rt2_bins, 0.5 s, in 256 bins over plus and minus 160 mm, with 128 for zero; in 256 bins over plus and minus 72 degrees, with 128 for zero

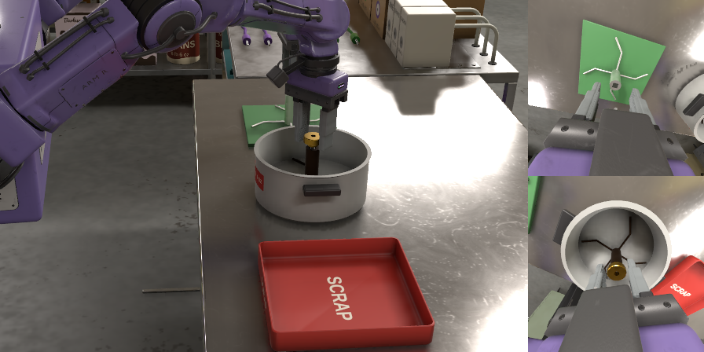R 573 3 1008, 0 0 -100, 65 -76 0, 41. L 597 300 1001, 0 0 -100, 0 -100 0, 54. Base. Camera 258 -1228 1616, 16 86 -48, 98 -17 2

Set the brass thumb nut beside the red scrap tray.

0 128 128 128 128 128 190 252 128 128 128 128 128 128 109 128 128 128
